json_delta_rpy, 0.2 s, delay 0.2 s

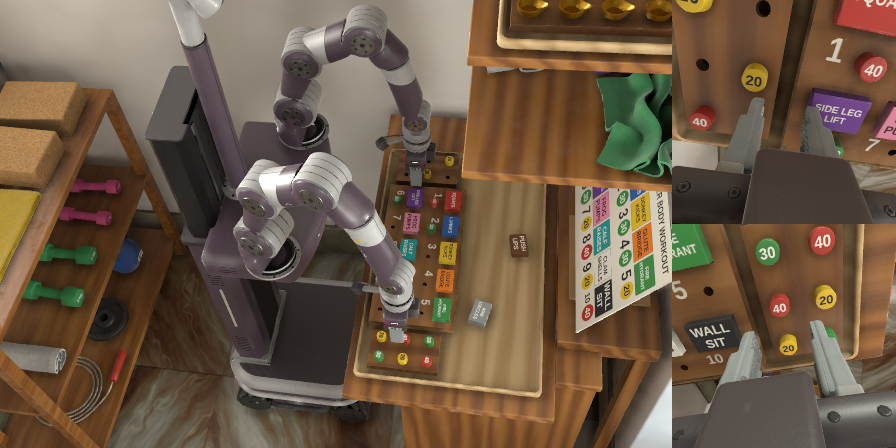R 356 -279 875, -1 1 -100, 0 -100 -1, 47. L 347 183 844, -1 -1 -100, 0 -100 1, 36. Base. Camera 514 -1093 2443, -18 56 -81, 98 17 -10

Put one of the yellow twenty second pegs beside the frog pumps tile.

{"left": {"position": {"x": 3.9, "y": 6.0, "z": -11.5}}}
